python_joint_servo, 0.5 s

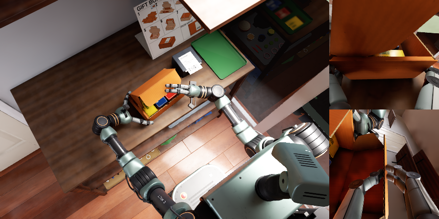R joints 5 -2 94 99 -54 -109, 577 -40 1032, 55 80 25, -41 0 91, 1, tips 0 -7 145, 12 11 147, -12 11 147. L joints 39 6 51 67 -93 -1, 615 92 898, 2 -88 -47, -100 -2 0, 126, tips 0 91 135, 12 -99 131, -12 -91 136. Torso joints 719. Base. Camera 190 260 2089, 28 -20 -94, -58 -82 1
right.servo_j([0.093, -0.034, 1.645, 1.733, -0.950, -1.897])
right.gripper.move(0.001)
right.move_thumb(0.000, -0.007, 0.145)
right.move_index(0.012, 0.011, 0.147)
right.move_middle(-0.012, 0.011, 0.147)
left.servo_j([0.678, 0.112, 0.892, 1.172, -1.615, -0.021])
left.gripper.move(0.126)
left.move_thumb(0.000, 0.091, 0.135)
left.move_index(0.012, -0.099, 0.131)
left.move_middle(-0.012, -0.091, 0.136)
torso.move(0.719)
base.move(0.000, 0.000, 0.000)

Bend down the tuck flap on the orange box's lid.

right.servo_j([-0.010, 0.051, 1.986, 1.396, -0.935, -1.199])
right.gripper.move(0.017)
right.move_thumb(0.000, -0.016, 0.145)
right.move_index(0.012, 0.018, 0.146)
right.move_middle(-0.012, 0.016, 0.147)
left.servo_j([0.678, 0.107, 0.891, 1.166, -1.622, -0.027])
left.move_thumb(0.000, 0.087, 0.138)
left.move_index(0.012, -0.094, 0.134)
left.move_middle(-0.012, -0.083, 0.140)
